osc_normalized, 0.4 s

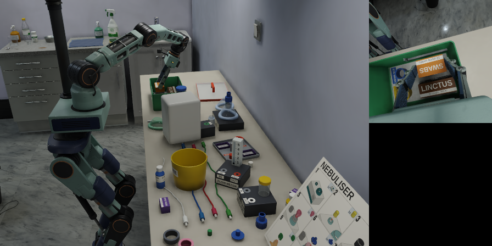R 349 500 91, -47 -3 -88, -7 100 0, 83. Base. Camera 362 -1514 793, 6 90 -43, 100 -7 -2

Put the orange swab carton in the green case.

[0.004, 0.004, -0.204, 0.000, 0.000, 0.000, -0.18, 0.000, 0.000, 0.000]
